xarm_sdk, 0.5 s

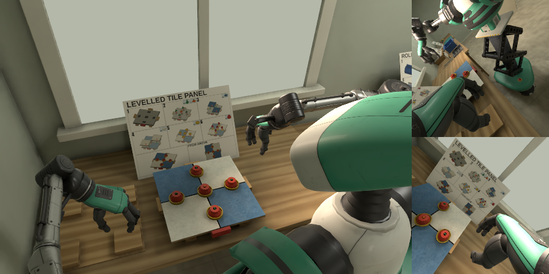R 437 -132 216, 0 0 -100, 98 -17 0, 42, tips 15 18 124, 24 75 126, 6 76 125, -10 40 66, -21 39 60. L 438 340 157, 1 1 -100, 44 90 1, 42, tips 15 -18 124, 24 -75 126, 6 -75 125, -10 -40 66, -21 -39 60. Base. Camera -77 410 798, 67 -45 -60, -56 -83 0
right.set_servo_cartesian([437.0, -132.4, 216.1, -180.0, 0.2, 80.0])
right.set_gripper_position(375)
right.move_thumb(14.6, 18.2, 124.2)
right.move_index(24.2, 75.3, 125.8)
right.move_middle(5.8, 75.7, 125.5)
right.move_ring(-9.6, 40.0, 66.0)
right.move_little(-21.3, 38.8, 59.7)
left.set_servo_cartesian([438.4, 340.1, 156.9, 179.4, 0.4, 153.8])
left.set_gripper_position(371)
left.move_thumb(15.1, -18.3, 124.2)
left.move_index(23.8, -75.4, 125.6)
left.move_middle(6.0, -74.9, 124.8)
left.move_ring(-9.9, -40.0, 66.3)
left.move_little(-21.0, -38.8, 59.6)
base.move(0.0, 0.0, 0.0)

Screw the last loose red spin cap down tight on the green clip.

finish()
